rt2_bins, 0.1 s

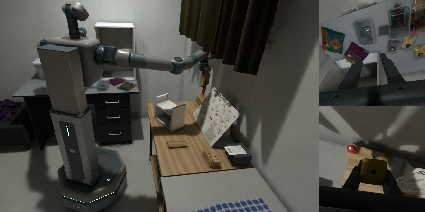R 555 -858 266, 18 -22 -96, -85 -52 -4, 42. L 590 249 337, 34 -1 -94, -26 96 -11, 51. Base. Camera -1083 -851 909, 84 20 -50, 26 -97 4

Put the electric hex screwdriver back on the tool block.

0 128 124 118 125 128 124 192 128 128 128 128 128 128 154 128 128 128
